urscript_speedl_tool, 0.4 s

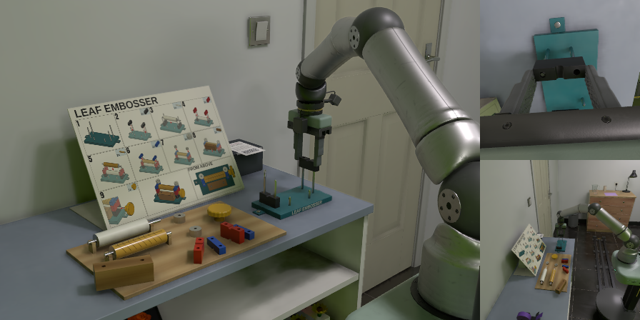R 179 468 1414, 0 100 0, 66 0 -75, 57. Base. Camera 576, 0 32 95, 100 0 0

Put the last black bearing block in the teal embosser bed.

speedl(in_tool([0.002, -0.001, 0.122, 0.00, 0.00, 0.00]), a=5)
rq_move(147)
set_base([0.000, 0.000, 0.000])
